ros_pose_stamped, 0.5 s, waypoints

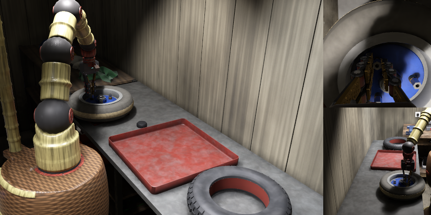R 559 423 110, 0 0 -100, 98 -19 0, 16. Base. Camera -600 -960 849, 72 55 -42, 62 -78 3
pose: {position: {x: 0.5586, y: 0.4231, z: 0.1103}, orientation: {x: 0.771, y: 0.637, z: 0.001, w: 0.001}}
gripper: {position: 0.0160}
base: {forward: 0.0000, left: 0.0000, turn_left: 0.000}

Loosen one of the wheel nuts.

pose: {position: {x: 0.5551, y: 0.4227, z: 0.1104}, orientation: {x: 0.299, y: 0.954, z: 0.000, w: 0.000}}
gripper: {position: 0.0001}
